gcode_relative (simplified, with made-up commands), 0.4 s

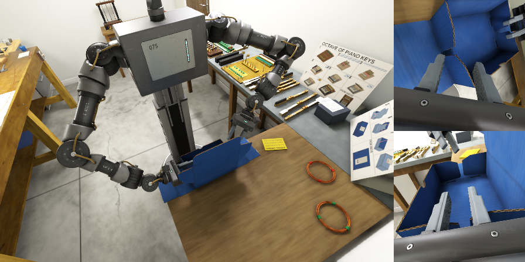R 422 -83 894, 0 99 -12, 100 0 1, 27. L 405 152 919, 27 -71 -66, -53 -68 51, 44. Base. Camera 887 -210 1632, -64 24 -73, 44 89 -10

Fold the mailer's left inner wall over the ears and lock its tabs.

T1 G91 G1 X0.0 Y0.0 Z0.0 A0.0 B0.0 C0.0 S29.1
T2 G91 G1 X-13.0 Y56.8 Z-12.2 A-10.0 B11.0 C21.1 S44.1
